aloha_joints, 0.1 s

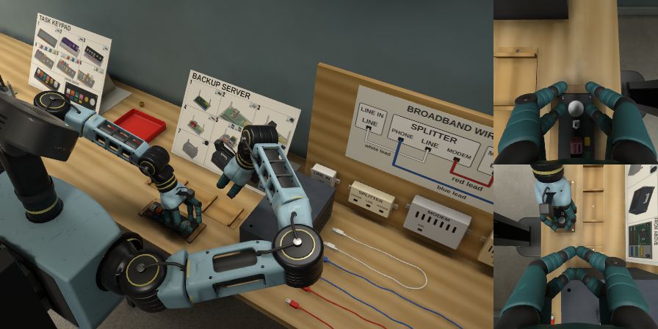R joints 103 57 -93 107 -66 78 -130, 454 -148 1010, -2 39 -92, 100 0 -2, 0, tips 19 -6 130, 19 7 131, -19 6 130, -19 -7 130. L joints 90 28 -110 108 -89 45 -104, 400 -37 845, -1 -46 -89, -100 2 0, 25, tips 19 21 131, 19 -20 132, -19 -22 131, -19 22 131. Torso joints 660. Base. Camera -215 -634 1872, 61 39 -69, 54 -84 0
[1.578, 0.496, -1.911, 1.886, -1.560, 0.782, -1.813, 0.22, 0.019, 0.021, 0.131, 0.019, -0.020, 0.132, -0.019, -0.022, 0.131, -0.019, 0.022, 0.131, 1.790, 0.990, -1.630, 1.870, -1.150, 1.355, -2.275, 0.00, 0.019, -0.006, 0.130, 0.019, 0.007, 0.131, -0.019, 0.006, 0.130, -0.019, -0.007, 0.130, 0.660, 0.000, 0.000, 0.000]

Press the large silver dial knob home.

[1.578, 0.496, -1.911, 1.886, -1.560, 0.782, -1.814, 0.25, 0.019, 0.022, 0.131, 0.019, -0.022, 0.132, -0.019, -0.023, 0.131, -0.019, 0.022, 0.131, 1.790, 0.990, -1.630, 1.869, -1.150, 1.355, -2.275, 0.00, 0.019, -0.004, 0.130, 0.019, 0.004, 0.130, -0.019, 0.003, 0.129, -0.019, -0.004, 0.129, 0.660, 0.000, 0.000, 0.000]
